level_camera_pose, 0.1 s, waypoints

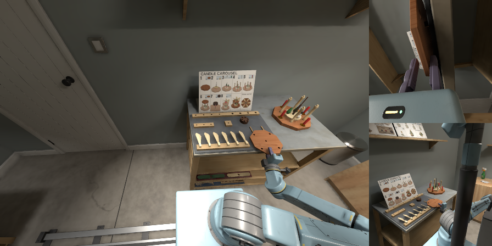R 486 643 365, 20 -1 98, 0 100 1, 24. Base. Camera 660, 0 73 68, 100 0 0
R621661341520499598500600501024 B500500500

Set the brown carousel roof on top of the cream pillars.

R621661341519499598500600501000
